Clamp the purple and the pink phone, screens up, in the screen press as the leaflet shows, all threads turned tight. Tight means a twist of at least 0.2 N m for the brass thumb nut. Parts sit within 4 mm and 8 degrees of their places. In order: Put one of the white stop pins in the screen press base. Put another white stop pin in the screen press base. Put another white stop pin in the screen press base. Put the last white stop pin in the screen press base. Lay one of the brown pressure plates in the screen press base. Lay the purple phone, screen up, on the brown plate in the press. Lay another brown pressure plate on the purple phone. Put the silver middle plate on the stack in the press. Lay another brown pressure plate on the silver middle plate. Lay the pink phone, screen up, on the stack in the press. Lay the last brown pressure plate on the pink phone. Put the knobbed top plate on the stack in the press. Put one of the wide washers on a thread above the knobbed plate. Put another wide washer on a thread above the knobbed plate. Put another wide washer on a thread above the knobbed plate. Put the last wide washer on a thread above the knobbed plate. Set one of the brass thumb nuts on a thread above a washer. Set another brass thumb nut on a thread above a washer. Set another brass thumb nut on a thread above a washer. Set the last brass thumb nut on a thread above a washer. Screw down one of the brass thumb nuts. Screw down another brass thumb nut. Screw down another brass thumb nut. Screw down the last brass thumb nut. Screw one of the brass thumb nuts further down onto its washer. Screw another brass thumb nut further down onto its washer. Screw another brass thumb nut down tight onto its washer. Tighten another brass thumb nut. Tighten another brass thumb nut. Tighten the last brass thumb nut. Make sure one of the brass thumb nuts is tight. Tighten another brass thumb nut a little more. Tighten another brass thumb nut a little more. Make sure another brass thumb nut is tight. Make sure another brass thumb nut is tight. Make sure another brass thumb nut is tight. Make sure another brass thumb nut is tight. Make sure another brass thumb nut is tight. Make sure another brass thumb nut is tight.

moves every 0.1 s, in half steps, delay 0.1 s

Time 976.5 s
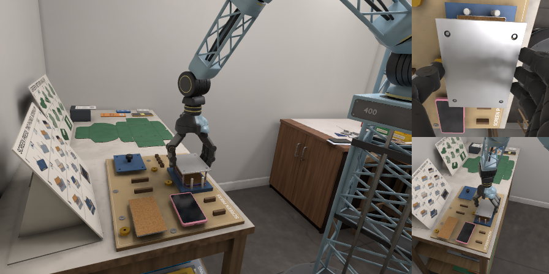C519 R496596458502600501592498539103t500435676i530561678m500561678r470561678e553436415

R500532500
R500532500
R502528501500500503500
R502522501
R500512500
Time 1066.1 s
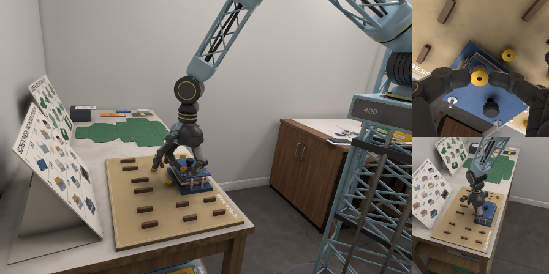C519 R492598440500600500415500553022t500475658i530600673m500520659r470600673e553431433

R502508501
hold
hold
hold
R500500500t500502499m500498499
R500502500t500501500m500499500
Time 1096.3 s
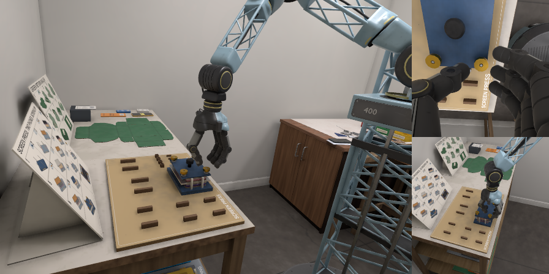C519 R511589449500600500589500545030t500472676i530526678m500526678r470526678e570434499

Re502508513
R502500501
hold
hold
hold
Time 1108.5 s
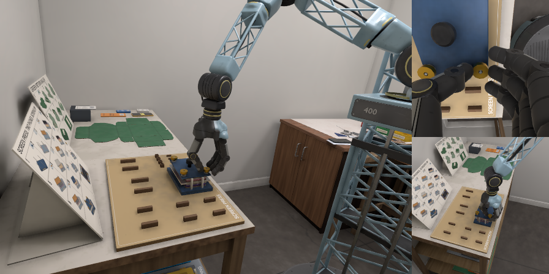C519 R511596448500600500595500531020t500478675i530519677m500522678r470519677e566437497

R503500500500560500500
R503498500500580500500
R502498501500592500500e494478464
R503498500500596500500
R501498498500598500500
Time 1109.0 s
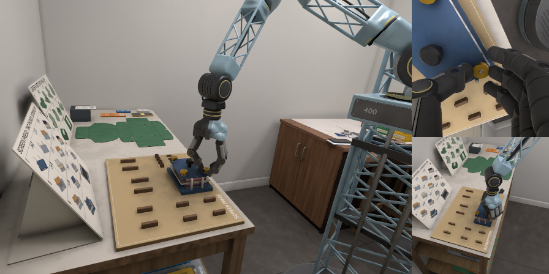C519 R511596448500600500594500466020t500478675i530518677m500521678r470517677e565431488

R501498498500600500500
R501498498500602500500
R501498498500604500500
R501500498500606500500m500495499
R501498498500608500500
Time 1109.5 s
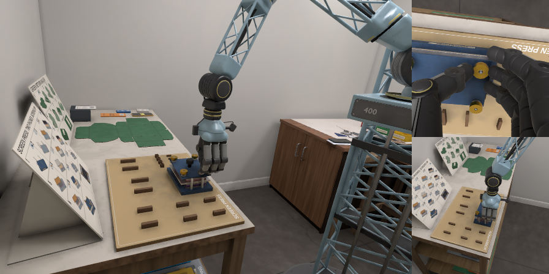C519 R511596448500600500527500404020t500478675i530518677m500522678r470517677e563425473

R501498498498610499500
R500500500498610499500
R498498499501612498500
R498498499501612498500m500495498
R498500499500612500500
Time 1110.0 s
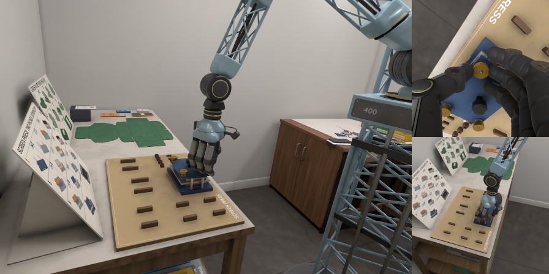C519 R512596448500600499431500428020t500478675i530518677m500521678r470517677e561422458

R500500500500612500500
R498498499500612500500i500499500
R498498499501612498500
R500498500501612498500
R500500500500612500500
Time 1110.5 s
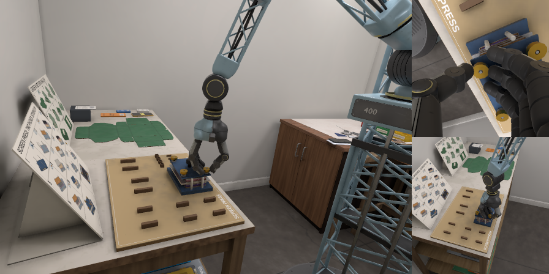C519 R512596448500600499401500514020t500478675i530517677m500521678r470517677e560421446

R500498500500612500500e498502453
R499498502500612500500
R499500502501612498500
R500500500501612498500
R500500500502612501500
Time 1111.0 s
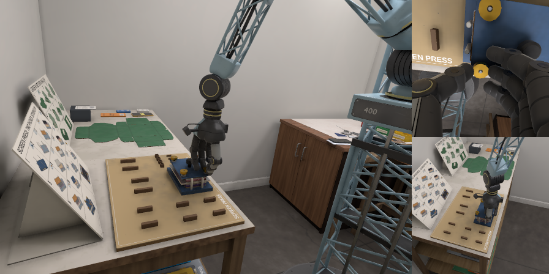C519 R511596448500600499463501593020t500478675i530517677m500521678r470517677e559422432

R500500500502610501500
R500498500501608498500
R500500500501606498500
R502500501500604500500e500518448
R502498501500602500500m500494498
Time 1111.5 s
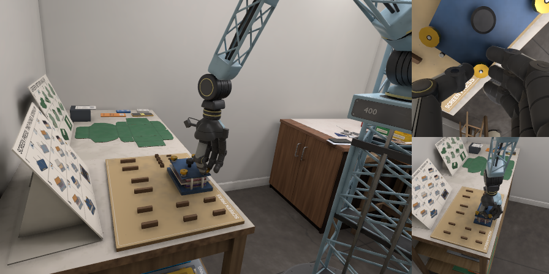C519 R511596448500600500561500580020t500478675i530517677m500522678r470517677e559426416

R502500501500600500500
R501500498501598498500
R501500498501596498500
R500500500500594500500
R500500500500584500500
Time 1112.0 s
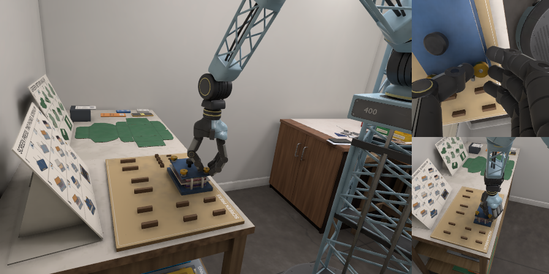C519 R511595448500600500599500490020t500478675i530517677m500521678r470517677e560433399

R501500498500570500500t500505499
R501500498500548500500
hold
hold
Rt500506498
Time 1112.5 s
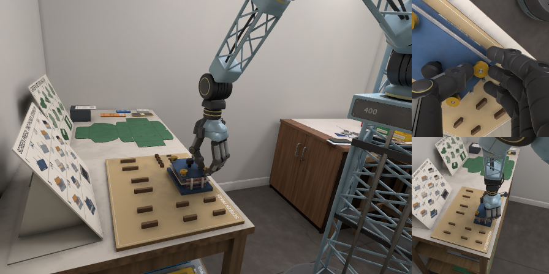C519 R511595448500600499585500447020t500478676i530517677m500522678r470517677e560436395

Rr500499500
Rt500503499m500497499
R500498500t500499500m500500501r500501500
Ri500501500m500501500
R501496498t500499500r500502500
R500492500500488500500t500499500i500502500m500501499r500502500
R502486501500466500500t500499500i500502500m500502500r500502500
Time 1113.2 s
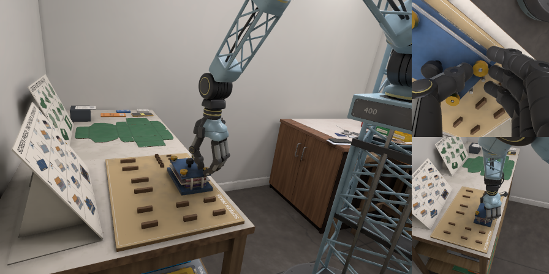C519 R511595448500600500587500451022t500477676i530518677m500523678r470518677e560435395

R502482501500442500500t500496500i500506500m500504500r500505500
R500480500500420500500t500496500i500506501r500506501
R500478500500408500500m500501500
R500476500500404500500i500503501r500504501
R500476500500402500500r500502500
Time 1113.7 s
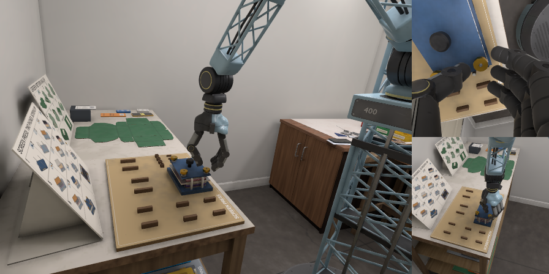C519 R511589448500600499598500521029t500473676i530524678m500526678r470524678e563426404

R499484502500400500500i500502500
R496492505500398500500
R490498505500396500500i500501500
R486500507500394500500
R482500511500390500500
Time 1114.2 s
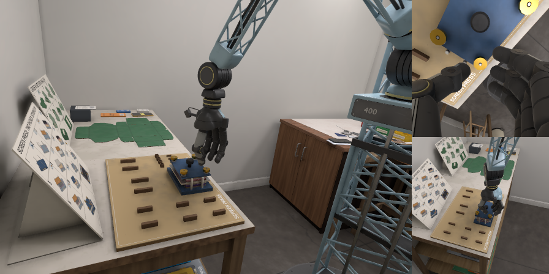C519 R510587449500600500538500592029t500473676i530526678m500525678r470525678e563420418

R476500516499388502500
R472498518499388502500
R469500518500388500500
R466500518500386500500
R465500523500386500500
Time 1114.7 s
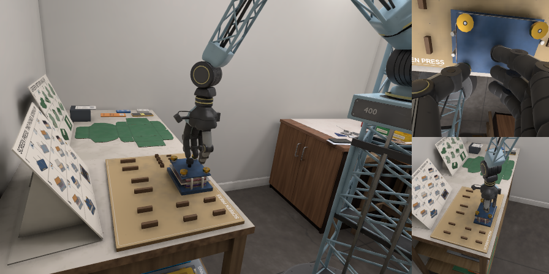C519 R502587454500600500438500578029t500473676i530526678m500525678r470525678e561420436

R464498524499388502500
R462498523499390502500
R463500521500392500500
R465502523500394500500
R466502521500394500500
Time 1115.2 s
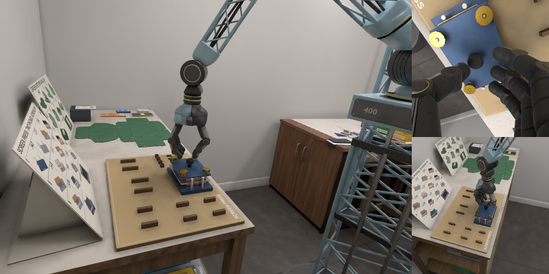C519 R492587460500600500401500487029t500473676i530526678m500525678r470525678e559424454

R469498521500394500500e500522577
R469498518499396502500e502524575
R473500516499400502500e501524567
R476500513500402500500
R480500512500402500500
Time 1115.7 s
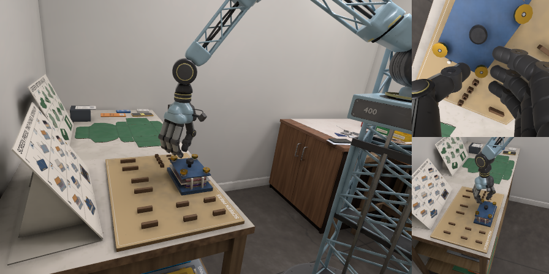C519 R484587465500600500454500411029t500473676i530526678m500525678r470525678e559430472

R482500511499402502500
R487500510499402502500
R492502506500402500500
R494500500500402500500
R497502500499402502500
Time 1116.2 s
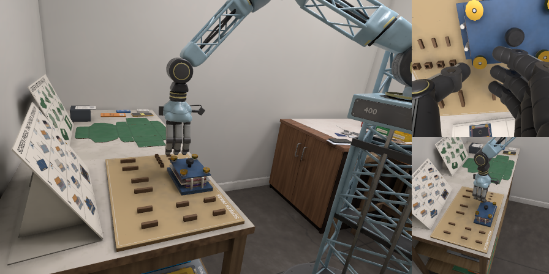C519 R481587466501600500543499410029t500473676i530526678m500525678r470525678e561436486

R500502500499404502500
R502512501500406500500
R501524498502406501500
R500528497499406502500e502544544
R500524500500408500500e505548549
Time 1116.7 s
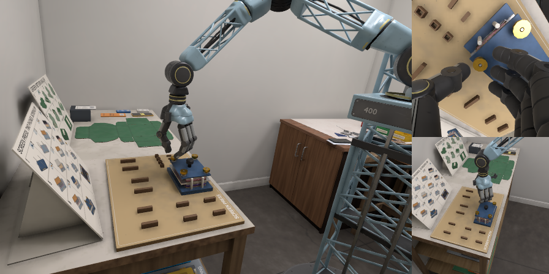C519 R481590466500600500595500469029t500473676i530526678m500525678r470525678e562442495

R502520501500410500500e510558559
R501518498499422502500e509548547
R500516500499440502500e505536531
R500510500500464500500
hold
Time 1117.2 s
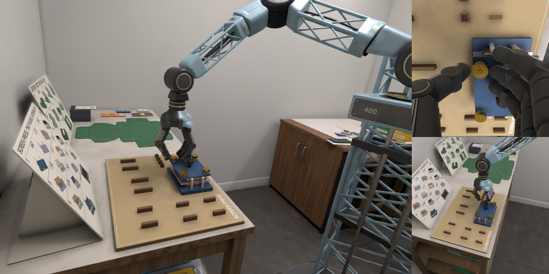C519 R481596467501600499592500539029t500473676i530526678m500525678r470525678e563456507

hold
hold
Rt500503500i500497500m500497500r500497500
Rt500505500i500495500m500495500r500495500
Rt500505500
Rt500501500i500495500m500495500r500495500
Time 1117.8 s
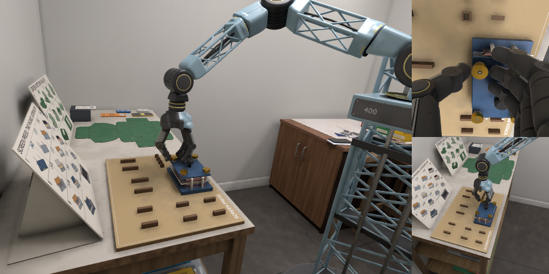C519 R481596467501600499592500539025t500474676i530523678m500523678r470523678e563456507

Rt500502499i500501500m500499500r500501500
Rt500504498i500500499m500499499r500500499
Rt500508497i500499499m500498499r500499499
hold
R500498500500510500500t500507498m500497499r500498500
R500498500500532500500m500496499
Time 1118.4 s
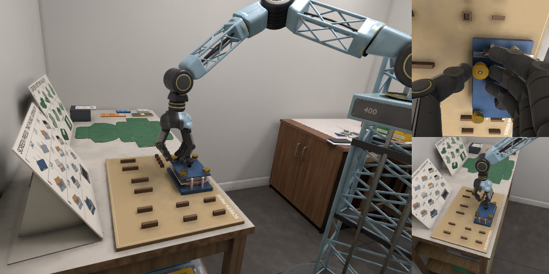C519 R481596467501600499592500539022t500477675i530520677m500522678r470520677e563456507

R500498500502556501500i500499500
R501498498502576501500
R503500500500586500500i500499500m500495499r500499500e494476474
R500500500500590500500i500499500
R502500501500592500500
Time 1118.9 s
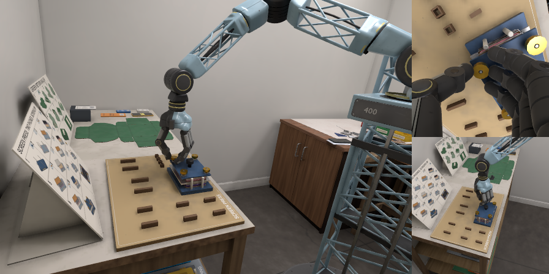C519 R480596467500600500597500478020t500478675i530519677m500521678r470518677e562451502

R501498498500592500500
R500498500500592500500e493478468
R500500500500592500500m500495498
R501498498500594500500
R501498498500594500500m500494498
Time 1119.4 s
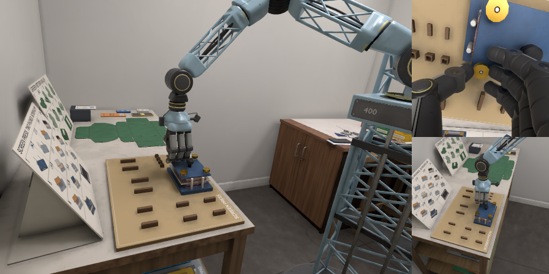C519 R480596467500600500538500408020t500478675i530518677m500522678r470518677e559444490

R501500498500596500500i500499500
R501498498500598500500
R501498498500600500500
R500498500500602500500
R498498499500604500500
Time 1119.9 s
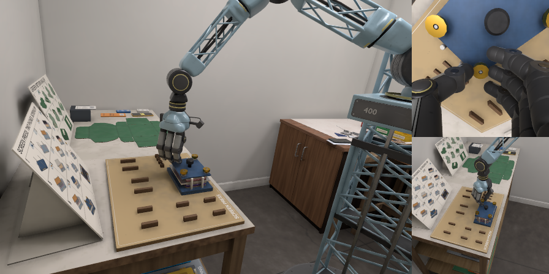C519 R481596467500600500449500414020t500478675i530517677m500521678r470518677e556438477

R500498497500604500500
R498498499500604500500e492490454
R498498499500606500500
R498498499500608500500
R498498499500610500500
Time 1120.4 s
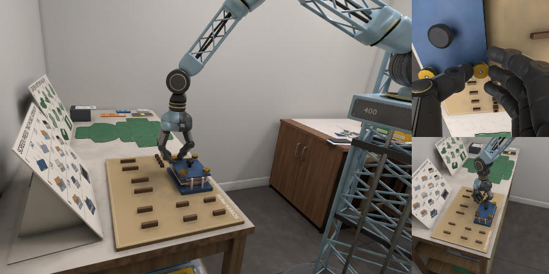C519 R481596467500600500400500496020t500478675i530517677m500521678r470518677e553436463

R498498499500610500500
R498498499500610500500
R498498499500610500500
R498498499500608500500
R500498500500608500500
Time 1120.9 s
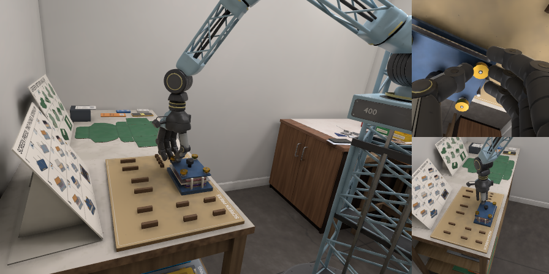C519 R481596467500600500445500583020t500478675i530517677m500521678r470518677e551436448

R500500500500608500500
R500500500500608500500
R500498500501606498500t500505499e493512449
R500498500501602498500
R499500502500600500500
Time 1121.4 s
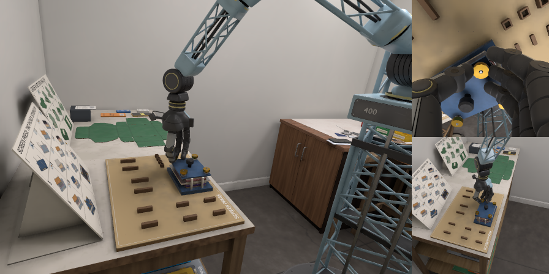C519 R481596466500600499540500592020t500478676i530517677m500522678r470518677e549439434

R500500500500600500500r500499500
R500500500500600500500m500493498
R500500500501598498500
R500500500501598498500
R500500500500596500500
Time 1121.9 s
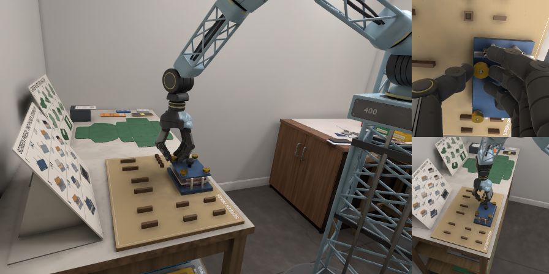C519 R480596467500600499595500532020t500478676i530517677m500522678r470517677e548443424

R501500498500594500500
R501500498500592500500
R501500498500582500500
R500500500500568500500
R501500498500546500500
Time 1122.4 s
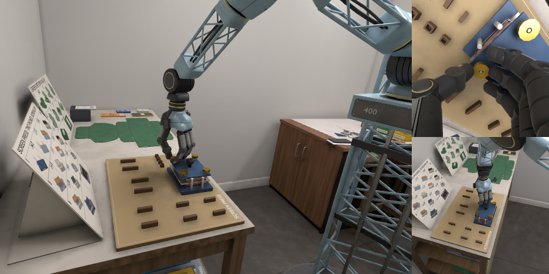C519 R480596467500600499588500452020t500478676i530517677m500522678r470517677e548449413

hold
hold
hold
R500498500t500503499m500497499
R500496500t500499500m500501500
R500496500500500500500i500501500r500501500
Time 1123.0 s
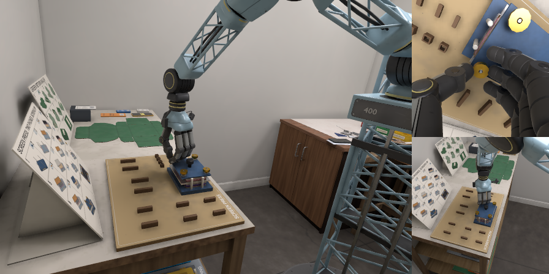C519 R480596467499600499580500440020t500478676i530517677m500522678r470517677e548450411

R501494498500496500500t500499500
R501488498500476500500t500499500i500502500m500501500r500502500
R500484500500454500500t500498500i500503500m500502500r500503500
R500484503500430500500t500496500i500505500m500504500r500506500
R502488501501414498500t500496500i500505501m500502500r500506501
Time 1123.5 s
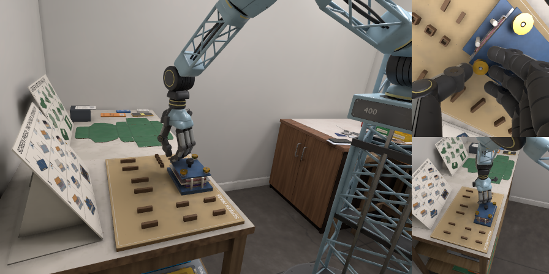C519 R480593466500600499592500461025t500476676i530519677m500524678r470519677e549446414

R500492500500408500500i500505501r500505501
R500496500500406500500
R502500501500406500500
R500500500500404500500r500501500
R501500498500404500500r500501500
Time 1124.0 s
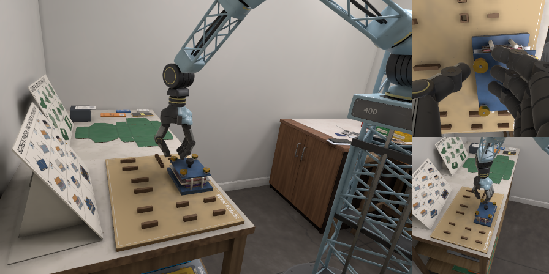C519 R481592467500600500589500545030t500472676i530525678m500526678r470524678e550440425

R500498500500402500500
R500498500500400500500
R500500500499398502500
R500500500499398502500
R502498501500396500500
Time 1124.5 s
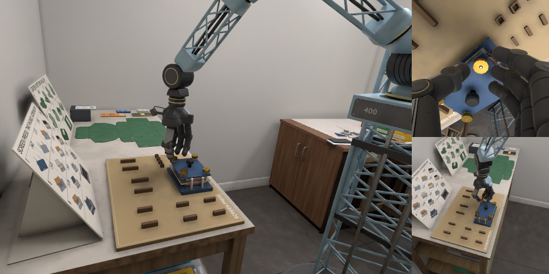C519 R480592467500600500516500599030t500472676i530525678m500526678r470525678e551435438

R501500498500394500500
R501500498500394500500e508490562
R502500501500394500500
R502498501500394500500
R501498498500394500500
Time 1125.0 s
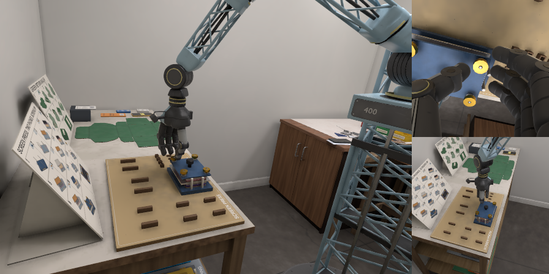C519 R481592467500600500426500568030t500472676i530525678m500526678r470525678e553433452

R500498500500394500500
R502500501498394499500
R502502501498394499500
R500500500500394500500
R501500498500394500500
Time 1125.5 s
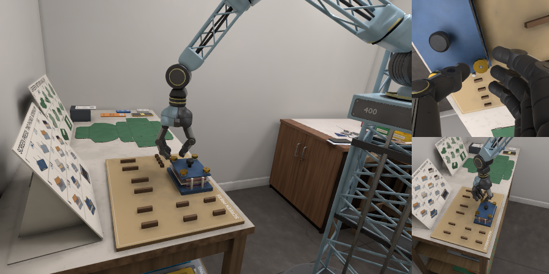C519 R481592467500600500401500485030t500472676i530525678m500526678r470525678e555433464

R501500498500394500500
R502500501500396500500
R502500501500398500500
R500500500500400500500e512518560
R500500500500400500500
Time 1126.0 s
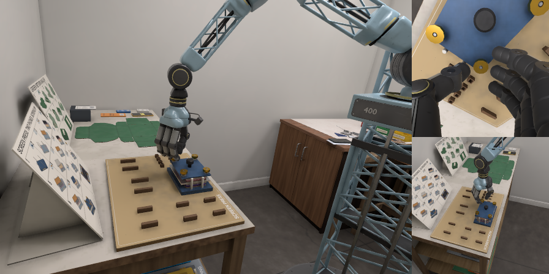C519 R481592467500600500458500409030t500472676i530525678m500526678r470525678e557436477

R500500503500402500500
R501500498498402499500
R501500498500402500500
R500500500499404502500
R500502500500404500500
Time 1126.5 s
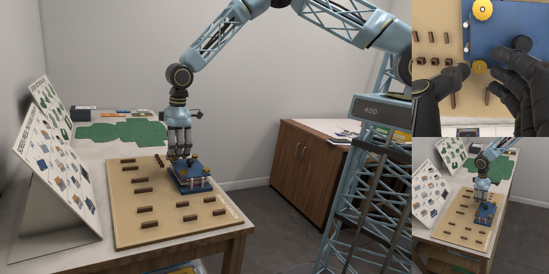C519 R481591467500600500556500417030t500472676i530525678m500526678r470525678e561442493

R500500500500406500500
R500504500500408500500
R501512498500410500500e507534538
R500516500500414500500e506538536
R500518500500426500500e504534529
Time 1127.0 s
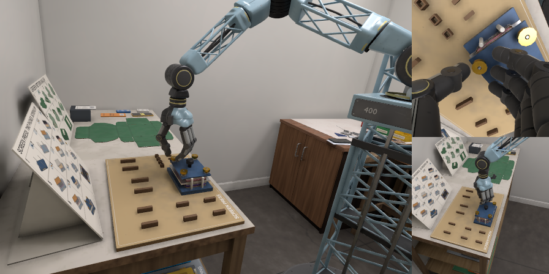C519 R481593466500600500599500488030t500472676i530525678m500526678r470525678e563450503

R500514500499442502500
R501510498500468500500
hold
Rr500502501
Rr500503501
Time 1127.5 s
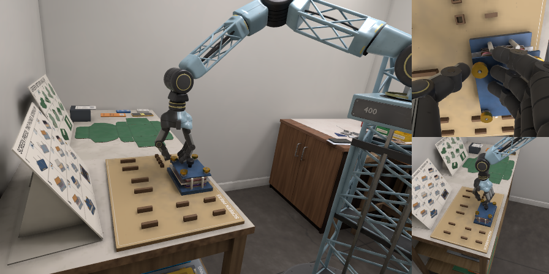C519 R481595467501600500597499524030t500472676i530525678m500526678r470524678e563454505

Rt500503500i500498500m500497500r500500501
Rt500505500i500496500m500494500r500496500
Rt500505500i500495500r500495500
Rt500505500i500495500m500494500r500495500
Rt500501500i500499500m500499500r500499500
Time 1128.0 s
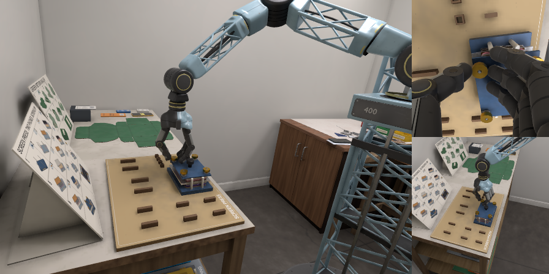C519 R481596467500600500597500523021t500476676i530520678m500521679r470520678e563454505

Rt500504499m500498499
Rt500506497i500499499m500496498r500499499
Ri500499499
R501500498500506500500
R503498500500526500500t500506498i500499500
R501498498500548500500m500495499r500499500
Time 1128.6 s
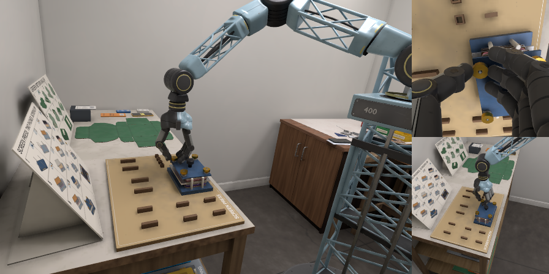C519 R481596467500600500598500519020t500477675i530519677m500521678r470519677e562453504

R501500498500570500500
R500498500500586500500
R502498501500592500500e493476471
R500498500500592500500
R500498500500594500500
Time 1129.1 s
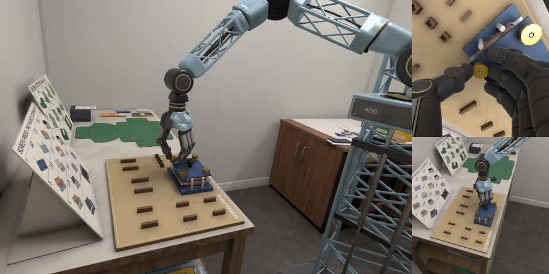C519 R481596467500600499587500450020t500477675i530519677m500521678r470518677e560447497

R501498498500594500500
R501498498500594500500
R501500498500594500500m500494498
R501498498500596500500e491480458
R501498498500598500500
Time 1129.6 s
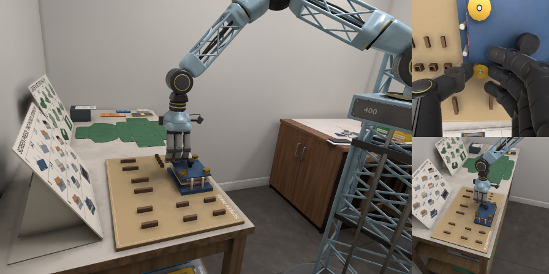C519 R481596467500600499516499401020t500478675i530518677m500521679r470518677e558441485

R500500500500600500500
R500498500500602500500
R501498498500602500500
R501498498500602500500
R500498500500604500500
